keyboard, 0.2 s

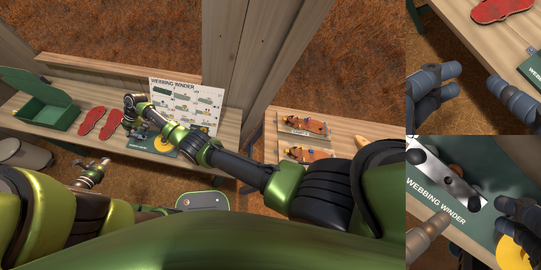R -349 688 373, -1 100 1, 82 0 57, 42, tips 0 -31 145, 12 28 147, -12 28 146. L -494 643 193, -45 64 62, 81 0 58, 24, tips 0 21 145, 12 -20 147, -12 -20 146. Base. Head -4 62. Camera 1584, 0 88 47, 100 0 0

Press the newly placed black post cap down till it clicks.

R> d5 r32 s3 i4 q2 j3 z8
